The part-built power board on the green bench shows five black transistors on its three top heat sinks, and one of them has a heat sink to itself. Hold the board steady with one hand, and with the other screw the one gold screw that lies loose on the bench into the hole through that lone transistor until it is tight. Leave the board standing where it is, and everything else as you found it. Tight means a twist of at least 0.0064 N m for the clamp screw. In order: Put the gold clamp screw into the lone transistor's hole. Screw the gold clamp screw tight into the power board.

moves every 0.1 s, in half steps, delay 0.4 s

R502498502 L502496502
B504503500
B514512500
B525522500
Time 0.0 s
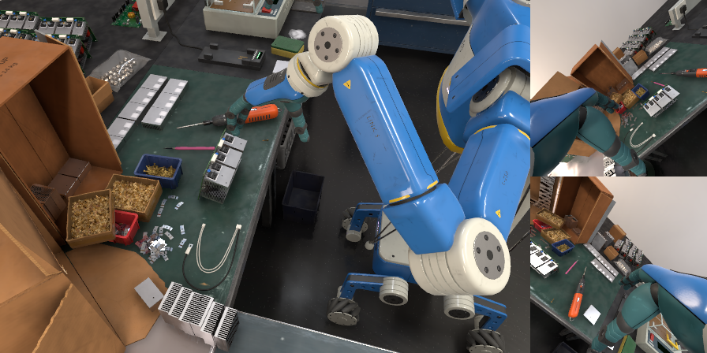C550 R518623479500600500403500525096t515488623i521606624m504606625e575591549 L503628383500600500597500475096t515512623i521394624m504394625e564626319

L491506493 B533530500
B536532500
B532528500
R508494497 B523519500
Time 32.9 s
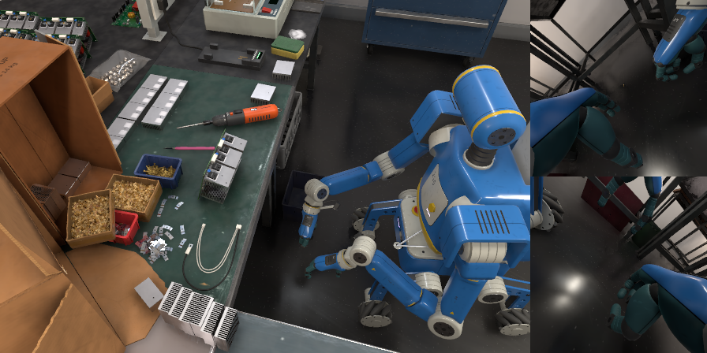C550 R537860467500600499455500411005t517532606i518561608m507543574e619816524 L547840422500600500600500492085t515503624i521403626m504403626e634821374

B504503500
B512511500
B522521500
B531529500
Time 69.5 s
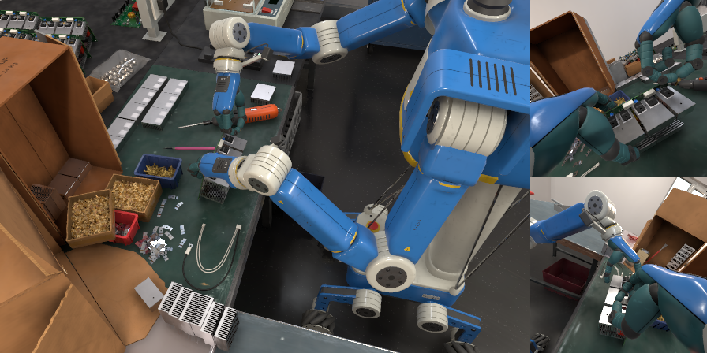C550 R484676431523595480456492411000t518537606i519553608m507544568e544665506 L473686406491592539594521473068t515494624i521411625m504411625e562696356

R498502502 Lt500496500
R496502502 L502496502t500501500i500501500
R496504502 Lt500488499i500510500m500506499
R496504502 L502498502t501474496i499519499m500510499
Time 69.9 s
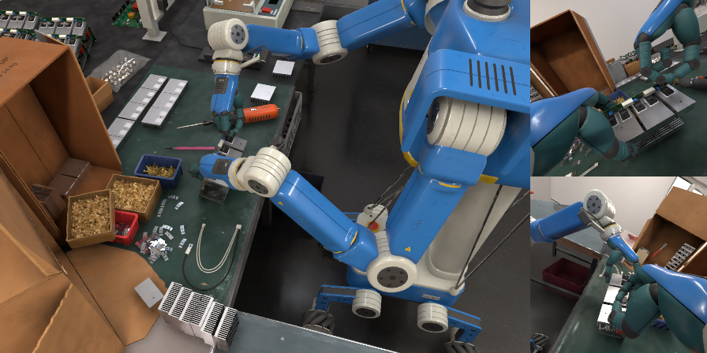C550 R483677432523595480456492411000t518537606i519553608m507544568e544665505 L473687406490592538594521473062t515489624i521412625m504412625e563696356

R498504502e497492508 L502502502t503464491i499525497m500513498
R498502502e495488512 L502502502
R496502502e495488510 L502504502t503464490i500526496m501514498
L502506502
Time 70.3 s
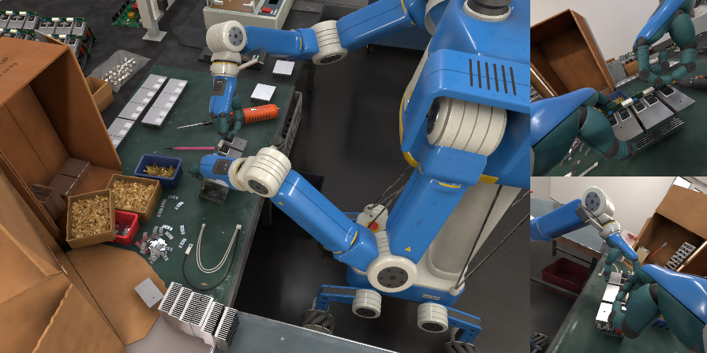C550 R482678432523595480456492411000t518537606i519553608m507544568e544665505 L473687406491592539594521473058t515487624i521414625m504413625e563696356

R498500502 L502508502m500515498
hold
hold
L500508502
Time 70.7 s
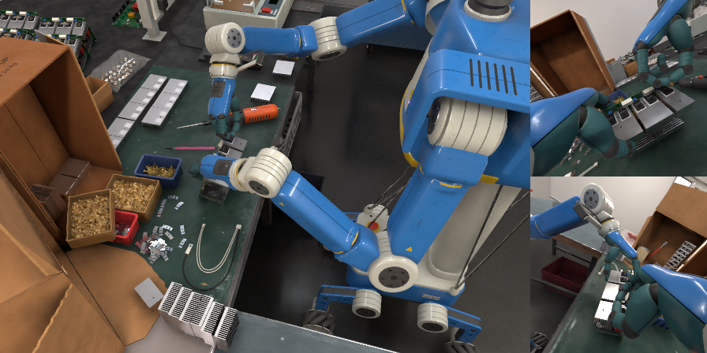C550 R481679432523595480456492411000t518537606i519553608m507544568e543663507 L473687406490592539594522473056t515485624i521414625m504413625e563696356

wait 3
L502508502
hold
hold
R500500500
R498502502
R496504502
R496504502
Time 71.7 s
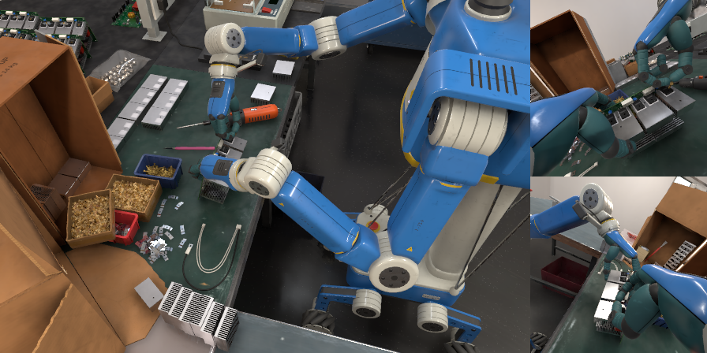C550 R481680432523595480456492411000t518537606i519553608m507544568e543663507 L473688406490592539594522473056t516485624i522414625m504413625e564696356

hold
hold
hold
hold
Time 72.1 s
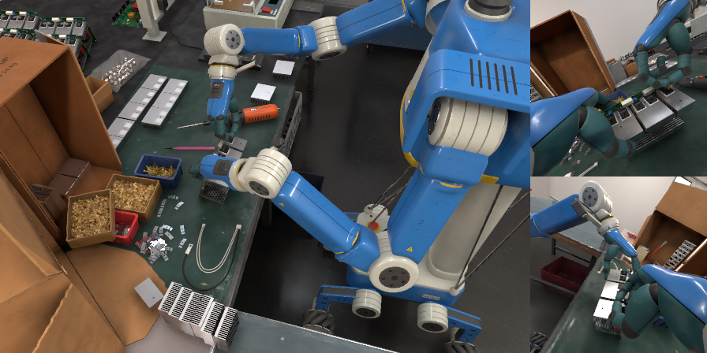C550 R480681432523595480456492411000t518537606i519553608m507544568e543663507 L473688406490592539594522473056t516485624i522414625m504413625e564696356

hold
hold
hold
R500500502
hold
R500502500
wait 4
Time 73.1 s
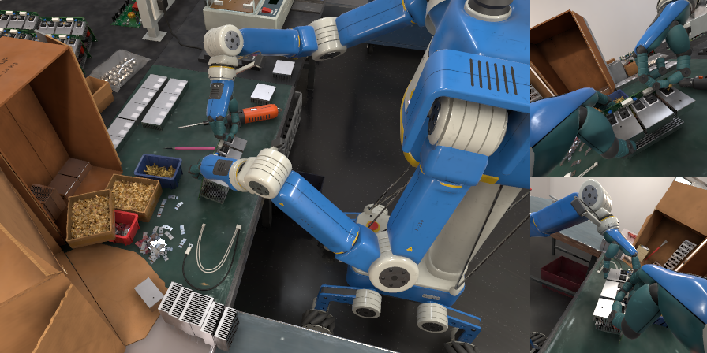C550 R480681432523595480456492411000t518537606i519553608m507544568e543663506 L473688406490592539594522473056t516485624i522414625m504413625e563696356

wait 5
R502500502
hold
R502500502
hold
hold
R500500500
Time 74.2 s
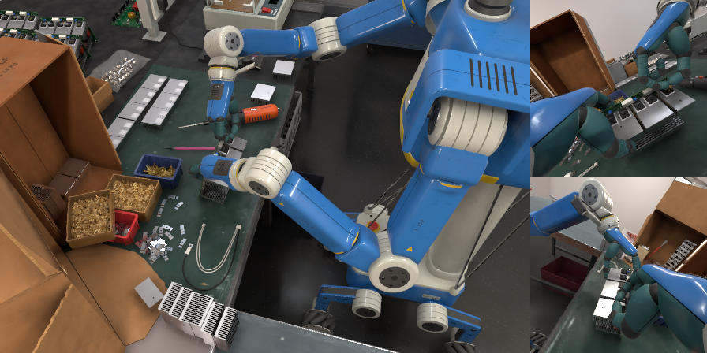C550 R480682432523595480456492411000t518537606i519553608m507544568e543663506 L473688406490592539594522473056t516485624i522414625m504413625e563696356

hold
hold
R500498502
hold
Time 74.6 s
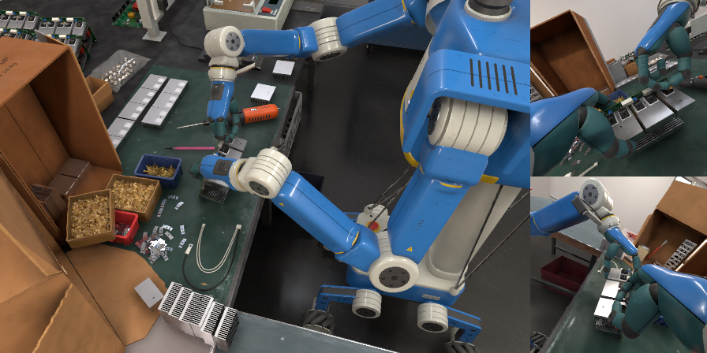C550 R480682432523595480456492411000t518537606i519553608m507544568e543663506 L473688406490592539594522473056t516485624i522414625m504413625e563696356

hold
hold
hold
hold
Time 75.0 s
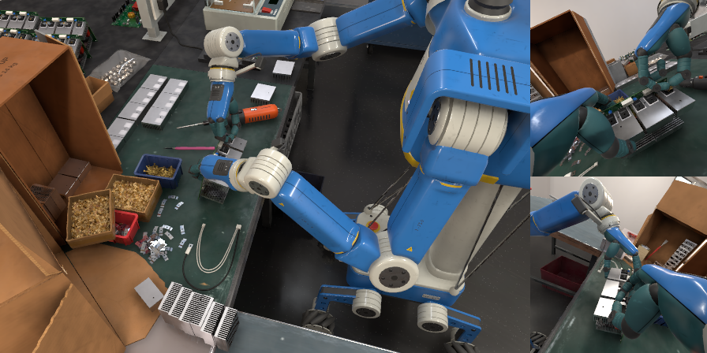C550 R480682432523595480456492411000t518537606i519553608m507544568e543663506 L473688406490592539594522473056t516485624i522414625m504413625e563696356

R498498502
hold
R496496502
R496496502
R496496502500500502500
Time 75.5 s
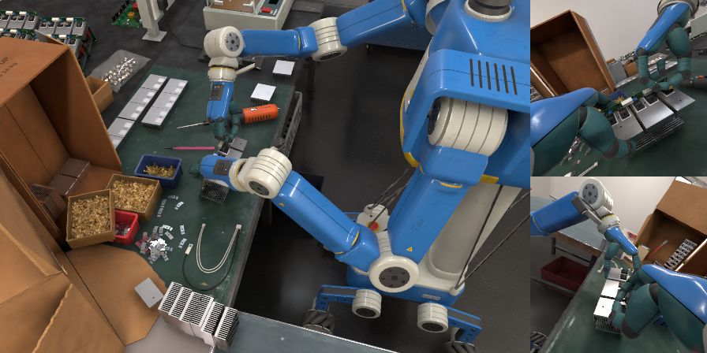C550 R480682432523595480456492411000t518537606i519553608m507544568e543663506 L473688406490592539594522473056t516485624i522414625m504413625e563696356

R496498502500498504500
R498500502503494510500
R500502500507492513500
R500502500507494513500
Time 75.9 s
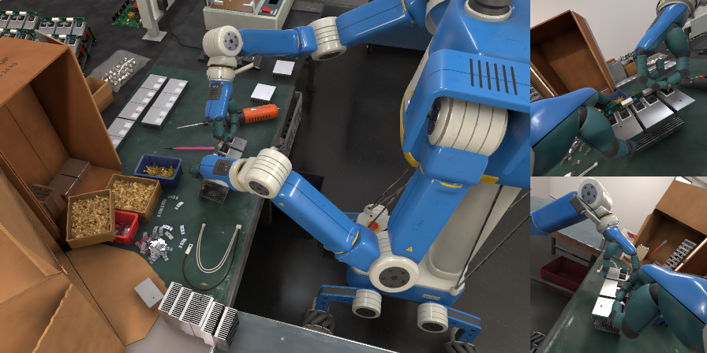C550 R479682432523595480456492411000t518537606i519553608m507544568e543663506 L473688406490592539594522473056t516485624i522414625m504413625e563696356

R500500500505494510500
hold
hold
hold
